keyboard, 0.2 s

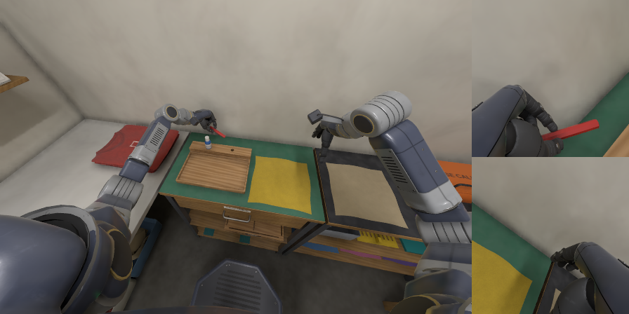R 281 388 372, 0 100 0, 18 0 98, 96, tips 15 -12 123, 21 106 124, 4 106 125, -13 107 122, -28 104 102. L -110 496 600, 35 93 13, -52 31 -80, 2, tips 15 -33 125, 16 -57 126, 6 -44 67, -10 -41 60, -21 -40 54. Base. Camera 608, 0 77 64, 100 0 0

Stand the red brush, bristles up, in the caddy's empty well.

L> d6 r8 s7 i6 e5 j2 x2
